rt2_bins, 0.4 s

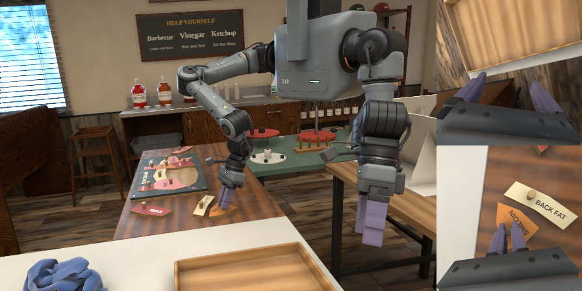R 414 -47 32, 37 -5 -93, -12 -99 0, 14. L 434 468 173, 34 13 -93, -73 -59 -35, 94. Base. Camera 911 740 487, -51 -82 -26, -83 55 -7

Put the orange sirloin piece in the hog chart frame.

0 126 113 162 128 128 138 255 128 128 128 128 128 128 0 128 128 128
